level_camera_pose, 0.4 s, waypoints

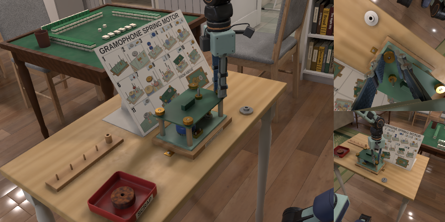R 111 486 884, 0 100 0, 21 0 -98, 25. Camera 611, -5 53 85, 100 10 0
R528621471500600500521500402025

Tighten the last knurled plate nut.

R528621472501600501447501415037
